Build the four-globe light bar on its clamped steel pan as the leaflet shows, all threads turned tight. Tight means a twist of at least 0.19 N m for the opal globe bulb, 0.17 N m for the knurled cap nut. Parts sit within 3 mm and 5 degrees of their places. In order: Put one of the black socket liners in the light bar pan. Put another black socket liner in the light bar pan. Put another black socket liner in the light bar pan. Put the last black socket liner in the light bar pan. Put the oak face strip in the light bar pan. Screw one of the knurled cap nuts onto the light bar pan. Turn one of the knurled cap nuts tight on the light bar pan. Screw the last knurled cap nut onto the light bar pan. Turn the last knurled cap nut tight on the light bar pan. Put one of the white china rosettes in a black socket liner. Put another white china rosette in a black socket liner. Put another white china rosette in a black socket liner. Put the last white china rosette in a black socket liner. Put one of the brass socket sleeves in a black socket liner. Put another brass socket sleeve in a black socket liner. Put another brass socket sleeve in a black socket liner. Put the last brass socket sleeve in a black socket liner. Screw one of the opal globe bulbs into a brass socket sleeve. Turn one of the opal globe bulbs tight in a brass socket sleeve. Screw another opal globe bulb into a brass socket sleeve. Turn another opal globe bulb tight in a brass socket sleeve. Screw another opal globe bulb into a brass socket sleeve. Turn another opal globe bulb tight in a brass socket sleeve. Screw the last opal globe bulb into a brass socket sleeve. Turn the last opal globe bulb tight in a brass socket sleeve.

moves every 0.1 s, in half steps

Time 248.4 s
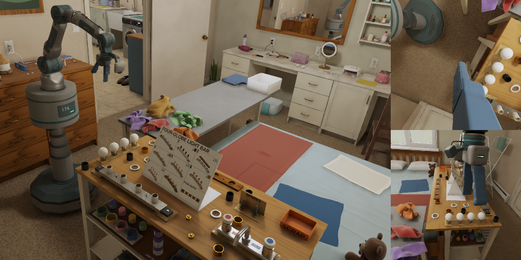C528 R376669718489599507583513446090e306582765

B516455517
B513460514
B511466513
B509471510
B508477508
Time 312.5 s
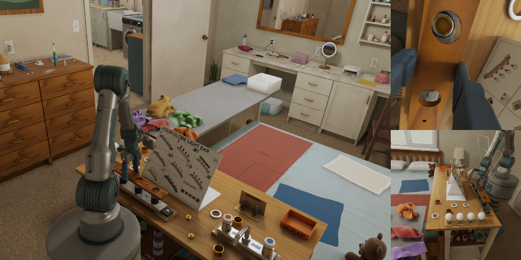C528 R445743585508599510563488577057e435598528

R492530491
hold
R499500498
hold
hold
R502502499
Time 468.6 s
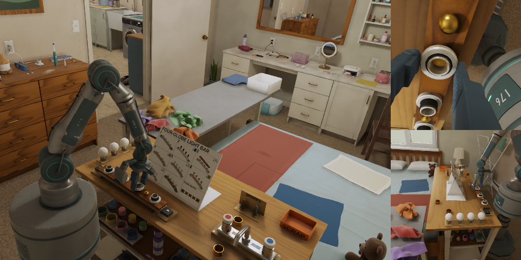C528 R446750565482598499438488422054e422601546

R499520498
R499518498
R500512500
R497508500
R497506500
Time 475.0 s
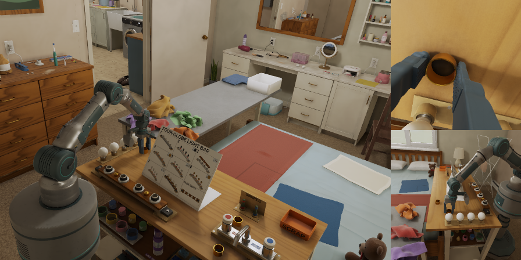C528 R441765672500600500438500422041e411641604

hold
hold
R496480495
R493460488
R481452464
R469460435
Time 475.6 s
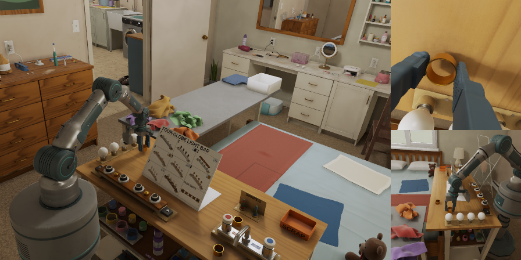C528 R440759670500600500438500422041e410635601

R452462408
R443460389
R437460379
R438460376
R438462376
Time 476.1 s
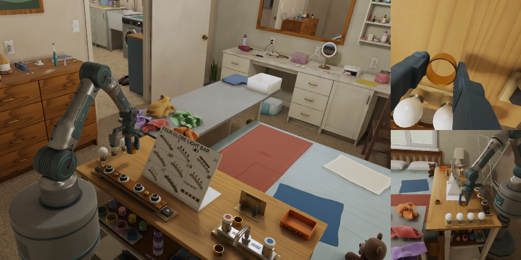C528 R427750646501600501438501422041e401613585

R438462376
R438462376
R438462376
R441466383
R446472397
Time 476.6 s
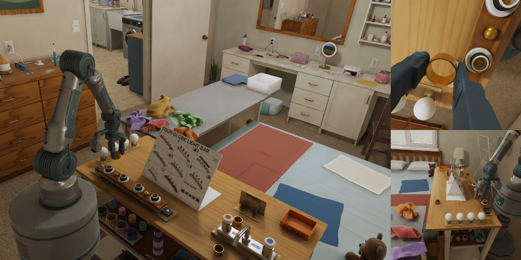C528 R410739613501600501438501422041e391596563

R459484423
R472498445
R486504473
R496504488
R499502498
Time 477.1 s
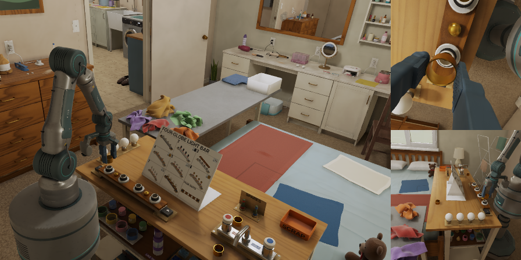C528 R404737601500600500438500422041e387592555

hold
hold
hold
R500512497
R500526497
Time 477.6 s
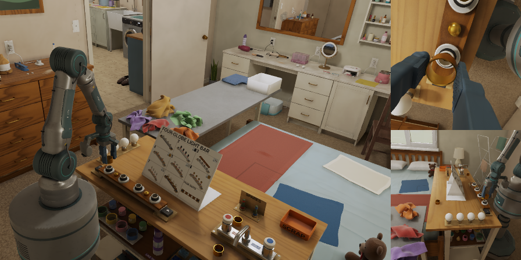C528 R404739601500600500438500422041e387592555

R499534498
R499532498
R498526497
R499518496
R499514498
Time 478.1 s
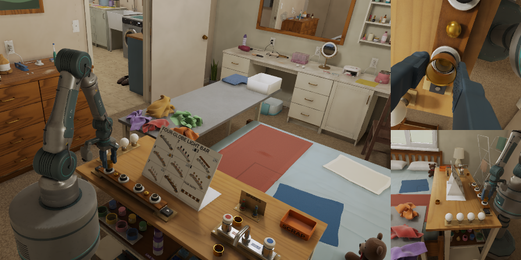C528 R404745601500600500438500422041e390595562

R499514498
R500516500
R500516497
R500516497
R499516498
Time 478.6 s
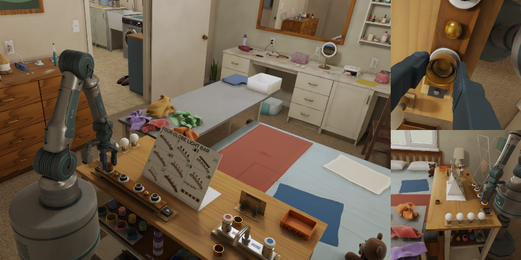C528 R404749601500600500438500422041e391597566

R499514498
R499512498
R500508497
hold
hold
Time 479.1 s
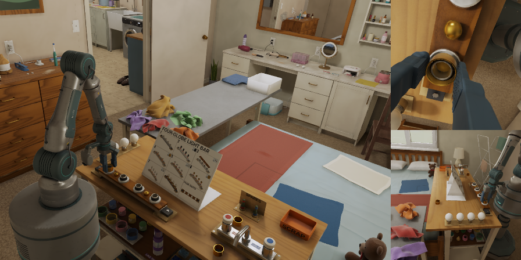C528 R404751601500600500438500422041e392598568

R499504498500500500513
hold
hold
hold
R499488498
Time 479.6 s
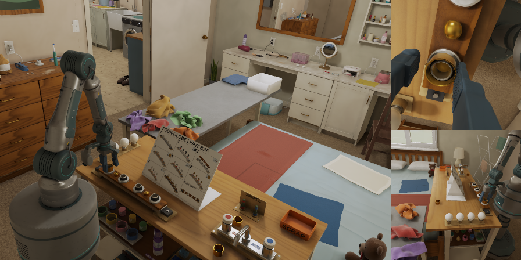C528 R404751601500600500438500422054e392599568

R496468495
R499454498500500500508
R507452505
R522460528500498500500
R539472553500494500500
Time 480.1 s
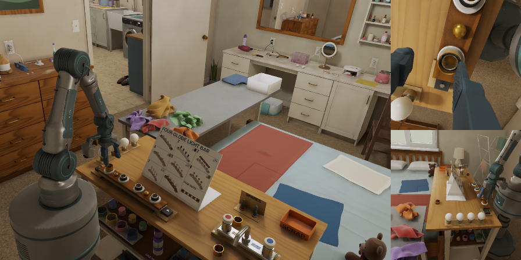C528 R406740604500600500439500421062e389594559

R556484578500492500500
R570494595500492500500
R577504605500490500500
R579512608502490499500
R579518608502490499500
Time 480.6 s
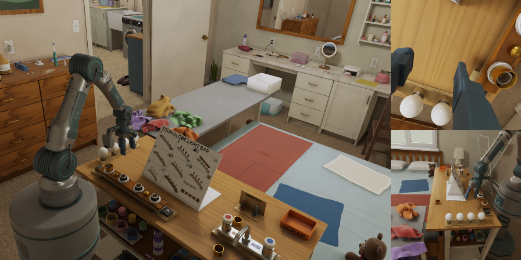C528 R425740629499600499445499416062e398602572

R578520607502488499500
R578520607502488499500
R580520606503492498500
R586520601503500498500
R593522592502510499500
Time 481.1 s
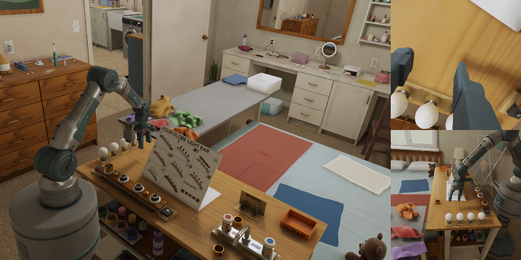C528 R445745656499600499450499413062e410619589

R602522583502524499500
R611524569501538497500
R609522553502548496500
R602520538503554498500
R584520526504548499500
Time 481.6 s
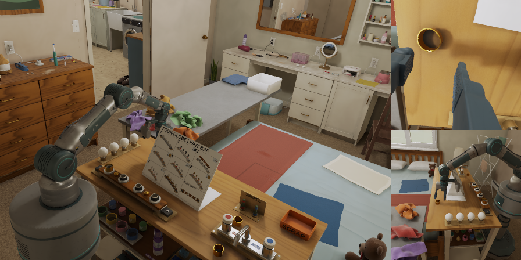C528 R472750670499600499422499437062e424642599

R560522517501536499500
R534520508501522498500
R513510502
hold
hold
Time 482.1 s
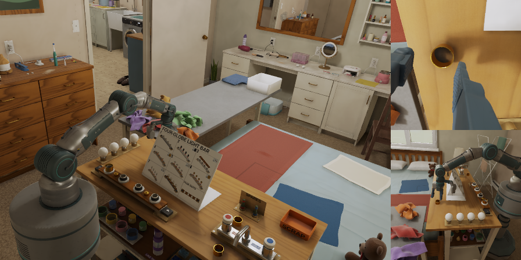C528 R478753672500600500415500448062e429651600

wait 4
R497500498
hold
hold
hold
R501514498
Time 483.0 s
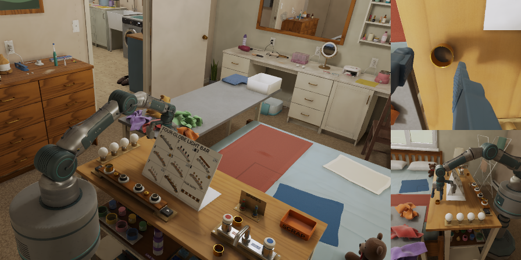C528 R478753672500600500415500448062e428651600

R505526496
R506536494
R506534494
R502532497
R499530497
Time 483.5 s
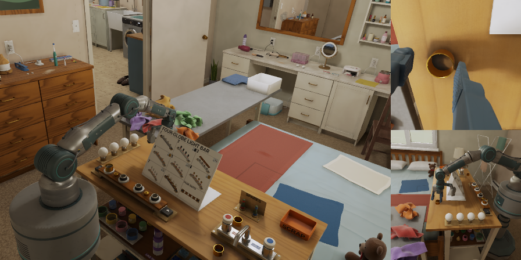C528 R479761672500600500415500448062e430655601

R499526497
R501520498
R503510499
R502506501
R500504500
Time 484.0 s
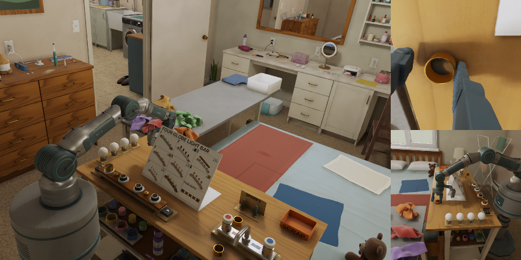C528 R480765672500600500415500448062e431658602

hold
hold
R499500497500502500474
hold
R499500497
hold
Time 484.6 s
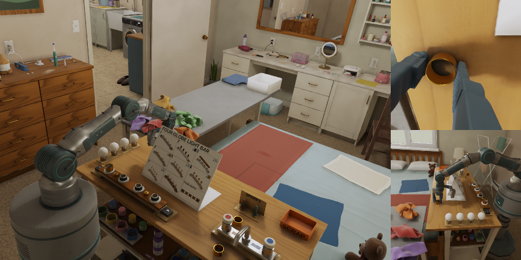C528 R480765672500600500414500448042e431658602

hold
hold
R498500499500500500492
hold
hold
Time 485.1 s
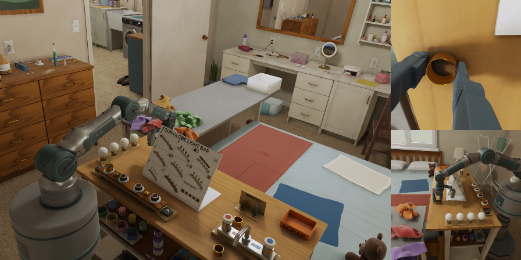C528 R480765672500600500414500448042e431659602

R496482495501496498500
R490464494501492498500
R467454489500480500500
R444462480499464502500
R419468470500448500500
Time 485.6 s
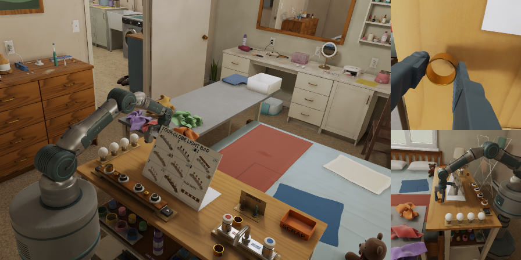C528 R472757669500600500425500433042e427648600

R402470461500438500500
R393470449499436499500
R395470438498440501500
R402468422498452501500
R412468407498464501500
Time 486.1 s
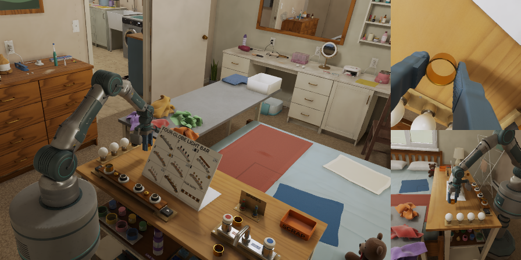C528 R447749655501600501466501406042e413625592

R425470392
R440472381499498503500
R454476374499512502500
R463478371499520502500
R472480368496526501500
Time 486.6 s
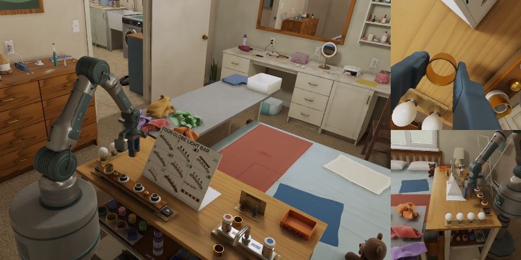C528 R434743628500600501465501406042e404605574

R476478366496528501500
R478478366498528501500
R479480368498528501500
R482482378498526501500
R485486393498522501500
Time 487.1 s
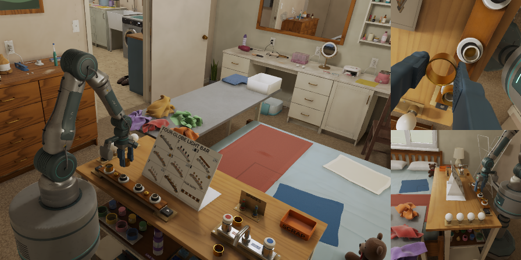C528 R427737593500600501443501418042e398593553

R487496418497518499500
R490506444497512500500
R496508471
hold
R500502497500502500500
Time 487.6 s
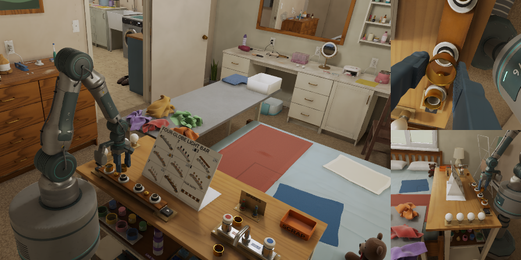C528 R426737583500600500438500421042e396591546

hold
hold
R500514500
R498526501
R498534501
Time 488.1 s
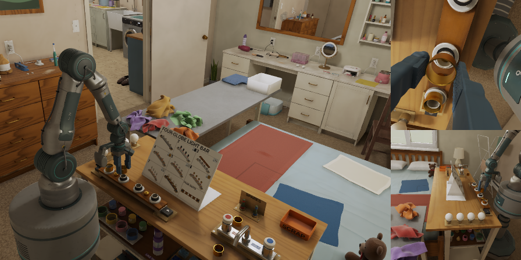C528 R426741583500600500437500422042e398592548

R499532498
R499526498
R499520498
R499516498
R499514498
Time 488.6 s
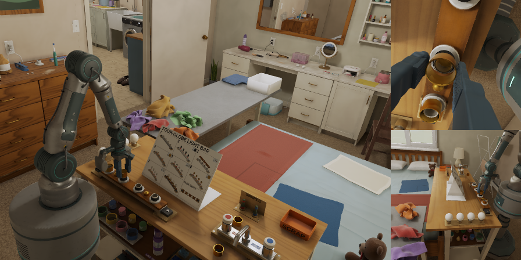C528 R426746583500600500438500422042e402595554

R499514498
R499516498
R499516498
R499516498
R499514498
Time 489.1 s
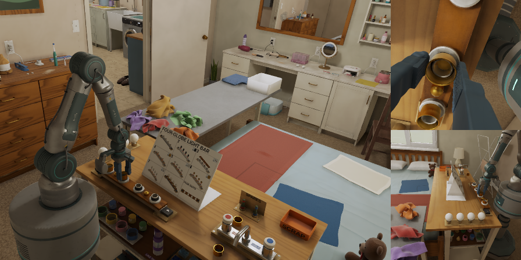C528 R426750583500600500437500422042e404597557

R499512498
R499508498
R499506498
hold
hold
R499504498500500500512
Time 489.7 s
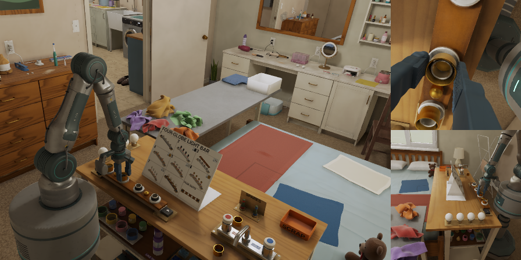C528 R426751583500600500437500422042e405597558

hold
hold
hold
R498490497
R496470495
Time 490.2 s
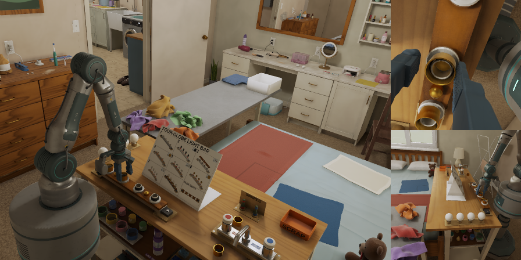C528 R426751583500600500437500422054e405597558

R498456491500502500508
R507456487500508500500
R527466476500518500500
R550478463501532502500
R571490447503544503500
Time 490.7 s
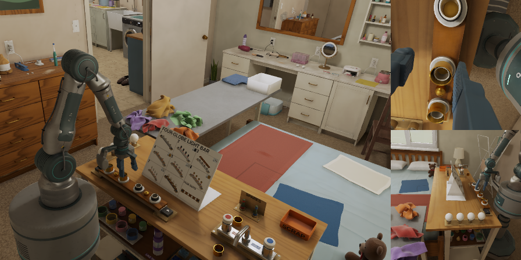C528 R430741578499600501428500430062e401592547

R587498434503554503500
R597500427504560501500
R599500425504562501500
R600500426504562500500
R600500426506564500500
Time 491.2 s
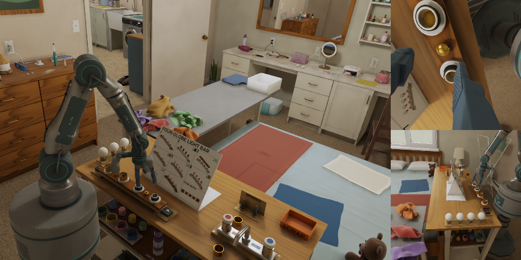C528 R456740559498600507402500479062e412594538

R599502426506564500500
R601502427506562499500
R599506428506562498500
R602508428508562498500
R601512428507564495500
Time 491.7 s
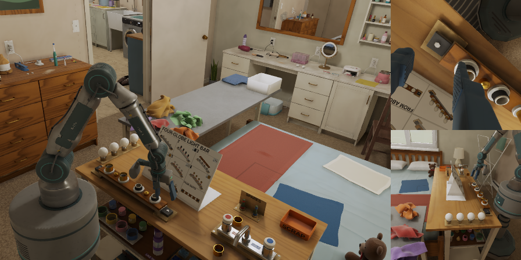C528 R479741543503599513404499528062e425598528

R602514427507562494500
R602514428506562493500
R602514428507562492500
R604516428506562491500
R601516428505562490500
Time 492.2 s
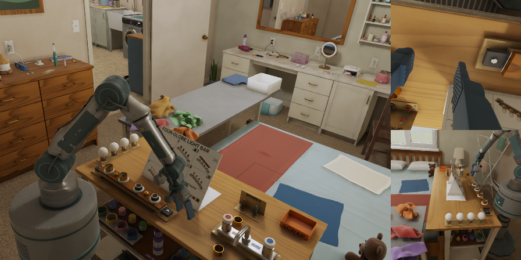C528 R508744523516598514436499577062e437606518

R603516427504562493500
R602516426503562492500
R601516427501562491500
R599514426500562491500
R596514430500560494500
